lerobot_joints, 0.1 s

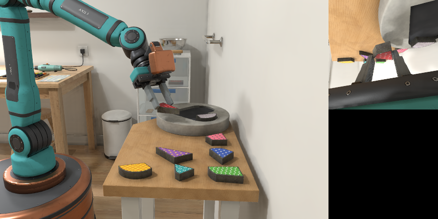R joints 26 -3 117 -38 33 55, 626 -363 89, 38 -56 -73, 82 57 -1, 40. Camera 601 -1197 329, 3 95 -30, 100 -4 0
{"j1.pos": 26.3, "j2.pos": -3.1, "j3.pos": 117.1, "j4.pos": -38.1, "j5.pos": 32.8, "j6.pos": 54.9, "grip.pos": 37}

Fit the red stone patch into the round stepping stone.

{"j1.pos": 29.1, "j2.pos": -4.4, "j3.pos": 117.8, "j4.pos": -16.3, "j5.pos": 24.8, "j6.pos": 22.0, "grip.pos": 32}
